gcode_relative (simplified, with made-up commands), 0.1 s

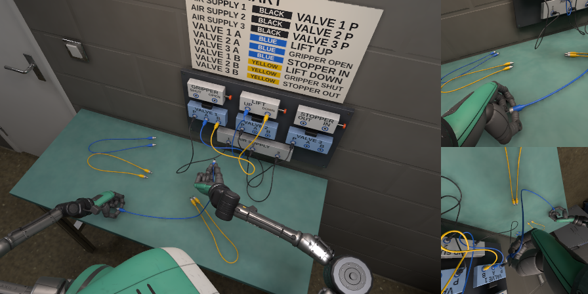R 559 73 244, 95 30 -8, -24 53 -81, 0, tips 17 40 124, 24 60 125, 6 50 125, -10 43 56, -22 42 51. L 402 404 -2, 3 -41 -91, -100 -7 0, 1, tips 18 -34 106, 19 -56 107, 6 -44 69, -10 -40 62, -21 -40 56. Base. Camera 50 -138 1104, 56 20 -80, 34 -94 -1

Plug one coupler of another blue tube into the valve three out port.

T1 G91 G1 X0.7 Y-20.2 Z5.5 A0.1 B-0.4 C-2.0 S0.0
T2 G91 G1 X0.3 Y0.4 Z9.1 A0.0 B0.0 C0.0 S0.0
T2 M100 (thumb) -0.1 3.0 1.5
T2 M100 (index) -0.3 -2.7 1.6
T2 M100 (middle) 0.0 -0.1 -1.9
T2 M100 (ring) 0.0 0.0 -1.0
